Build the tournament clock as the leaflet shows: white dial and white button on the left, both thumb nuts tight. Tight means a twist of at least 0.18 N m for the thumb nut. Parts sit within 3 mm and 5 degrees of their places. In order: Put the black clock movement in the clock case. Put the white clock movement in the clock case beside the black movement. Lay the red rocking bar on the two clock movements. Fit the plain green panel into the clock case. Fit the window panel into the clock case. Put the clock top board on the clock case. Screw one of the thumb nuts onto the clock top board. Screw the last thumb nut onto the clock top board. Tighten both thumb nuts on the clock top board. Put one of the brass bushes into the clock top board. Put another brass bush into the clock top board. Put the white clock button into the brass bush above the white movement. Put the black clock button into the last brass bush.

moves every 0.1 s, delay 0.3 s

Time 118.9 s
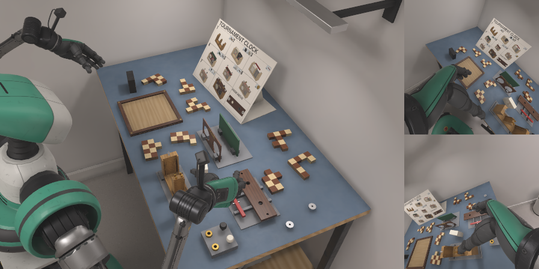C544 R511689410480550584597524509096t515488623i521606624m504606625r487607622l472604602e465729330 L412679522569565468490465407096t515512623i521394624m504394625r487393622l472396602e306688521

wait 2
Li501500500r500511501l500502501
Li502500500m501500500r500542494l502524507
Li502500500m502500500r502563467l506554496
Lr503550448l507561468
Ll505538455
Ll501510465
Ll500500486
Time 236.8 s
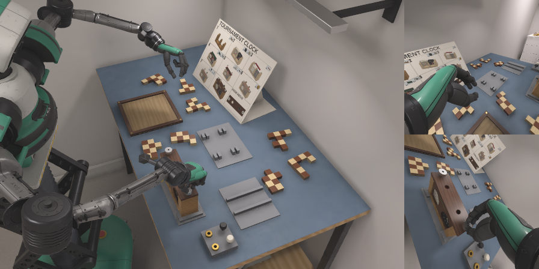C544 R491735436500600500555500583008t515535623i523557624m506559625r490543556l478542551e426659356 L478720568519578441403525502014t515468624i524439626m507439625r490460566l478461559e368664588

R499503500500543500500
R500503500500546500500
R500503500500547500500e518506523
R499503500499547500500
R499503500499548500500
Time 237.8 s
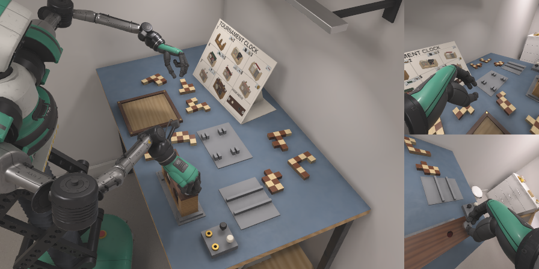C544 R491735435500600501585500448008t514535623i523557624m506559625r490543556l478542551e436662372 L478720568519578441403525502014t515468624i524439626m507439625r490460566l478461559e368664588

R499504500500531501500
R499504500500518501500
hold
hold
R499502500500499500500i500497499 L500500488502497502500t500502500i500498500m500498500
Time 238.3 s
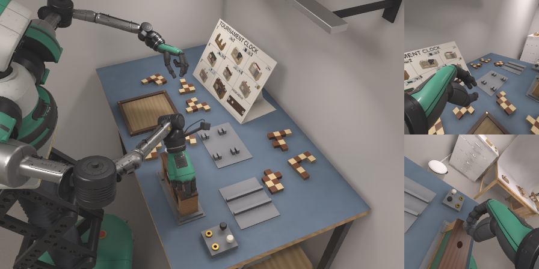C544 R491735435501600500526500404008t514535623i523557624m506559625r490543556l478542551e442668388 L478720568519578441403525502014t515468624i524439626m507439625r490460566l478461559e368663588

R498501500t502506498i500501500m500497498r500500502l500500501 L499501477504493504500t500508500i500492500m500492500
R498500500500498501500t501496500i501508501m500505499r500499503l501499503 L498500473504492505500t500511500i500489500m500489500
R499500500500497501500t500489501i501513501m500512500r500498508l501498507 L498500473504492504500
Rt499486502i501514502m500512501r500499505l500498505 L498500474504493504500
R500500501500497500500t499486502i500508501 L498500474504493504500
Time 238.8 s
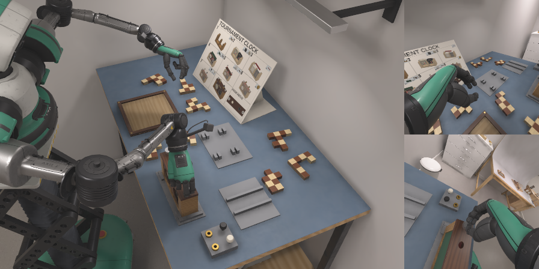C544 R491735435501600500522500402008t515535623i523557624m506559625r490542556l478542551e442669388 L478721564519580444403522498019t515470624i524436626m507436625r490460566l478461559e366662588

R500500500500493500500t500494501r500500502l500500502 L498500475504493504500
R500499500500488500500t500499500 L498501475504493504500
R500499500500487499500t500502500r500500502e498493490 L499500475504493504500
R500499500500485499500r500500502l500500501 L499500474504492504500
R501499499500471500500 L498501465506489506500
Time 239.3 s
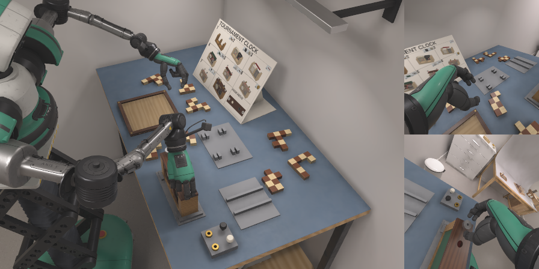C544 R490735435500600500529500404036t515521625i524572626m506571625r490541563l478539557e442668387 L477721550520586452402516487037t515479624i524428626m507427625r490460566l478461559e365660588

R501500499500456501500e489487468 L498501454508487507500
R501500499501448500500 L499500449509485507500
R500501499501446500500 L499500448509485507500
R500502499500446500500e477492460 L498501447509485508500
R501501500501446499500 L498501448509485508500e564547461
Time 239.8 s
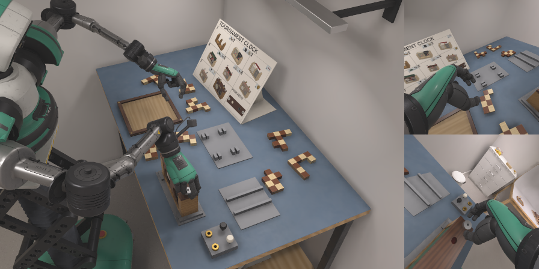C544 R491735435500600500569500428034t515522625i524572626m506571625r490541566l478539559e439664378 L476722532518592464405508471037t515479624i524428626m507427625r490460566l478461559e372667588

R501501501501447500500 L498501449509485508500e564540452
R500502500501448500500e483491479 L498503449508486509500e560529445
R500500500501455500500 L499501456507488508500
R501499499502464499500e495491495 L498501464507490506500
R501500500501468500500 L498502469506492505500e531501460
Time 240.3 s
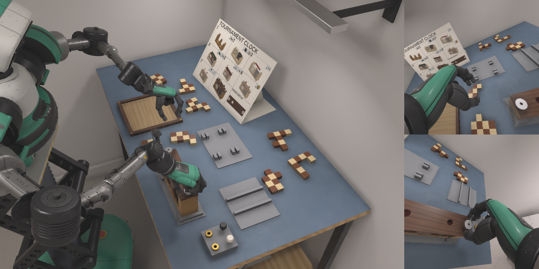C544 R491736435499600499598501519034t515522625i524572626m506571625r490541566l478539559e428660359 L475723506514598483416502445037t515479624i524428626m507427625r490460566l478461559e402689572

R502499500501469500500 L498502470505491505500e533478468
R502498501501469500500e501518500 L499502475504488505500e534456474
R501501500500469500500e501531500 L499503480504485504500e531451474
R500501499500467500500e503534504 L500503482503483504500e524458472
R500500500500460500500e508534514 L500503488502479503500e518466471
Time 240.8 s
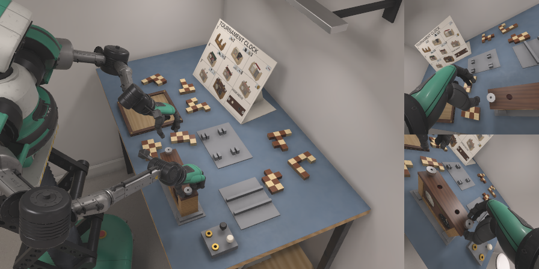C544 R491736435499600499562501578034t515522625i524572626m506571625r490541566l478539559e426656356 L474724486505600495428500430037t515479624i524428626m507427625r490460566l478461559e424691549

R499500500500451500500 L500504495500473501500e512473475
R499501502500447500500 L500506500500470500500e508480479
R500500502500446500500 L501508502500470500500e506486480
R499500502500445500500 L501508501500471500500e504492483
R499501501500446500500 L500508500500473500500e503497484
